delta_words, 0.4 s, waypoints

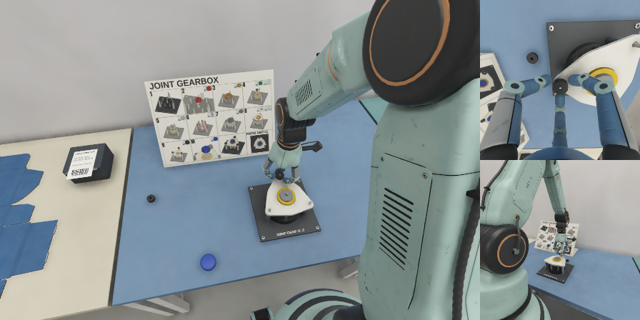R 126 602 396, 1 100 -1, -36 0 -93, 31, tips 0 -24 147, 20 12 146, -20 12 147. Base. Camera 700, 0 80 60, 100 0 0

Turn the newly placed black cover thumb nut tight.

R right 0 ccw 16 close 22t500507500i493496500m503499499 B500500500
